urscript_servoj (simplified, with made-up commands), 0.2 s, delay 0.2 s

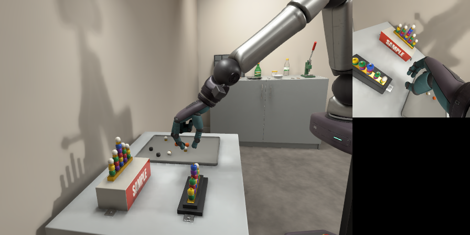R joints -27 35 -19 94 -12 19 35, 635 107 102, 0 0 -100, 99 -17 0, 19, tips 15 30 124, 24 63 125, 6 64 125, -10 40 64, -22 39 59. Torso joints 633. Base. Camera 691 767 365, -3 -96 -26, -100 5 -5
servoj([-0.4728, 0.6047, -0.3235, 1.6334, -0.2172, 0.3370, 0.6117])
rq_move(204)
set_thumb([0.015, 0.030, 0.124])
set_index([0.024, 0.063, 0.125])
set_middle([0.006, 0.064, 0.125])
set_ring([-0.010, 0.040, 0.064])
set_little([-0.022, 0.039, 0.059])
set_torso([0.633])
set_base([0.000, 0.000, 0.0000])

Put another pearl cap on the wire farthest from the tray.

servoj([-0.0020, 0.6148, -0.0247, 1.5865, -0.1456, 0.3008, 0.2190])
set_thumb([0.015, 0.029, 0.124])
set_index([0.023, 0.064, 0.125])
set_middle([0.007, 0.064, 0.125])
set_ring([-0.010, 0.041, 0.066])
set_little([-0.021, 0.039, 0.059])
